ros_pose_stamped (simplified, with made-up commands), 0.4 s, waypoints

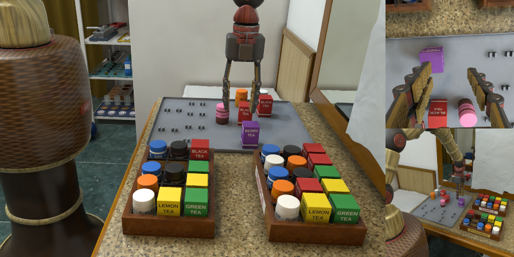R 666 -42 128, 0 0 -100, -100 -9 0, 55. Base. Camera 658 -889 459, -12 89 -44, 99 15 2
pose: {position: {x: 0.6662, y: -0.0419, z: 0.1278}, orientation: {x: 0.740, y: -0.673, z: 0.001, w: 0.001}}
gripper: {position: 0.0553}
base: {forward: 0.0000, left: 0.0000, turn_left: 0.000}

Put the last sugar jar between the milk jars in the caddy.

pose: {position: {x: 0.7030, y: 0.1022, z: 0.1275}, orientation: {x: 0.740, y: -0.673, z: -0.001, w: -0.003}}
base: {forward: -0.0001, left: 0.0001, turn_left: 0.000}
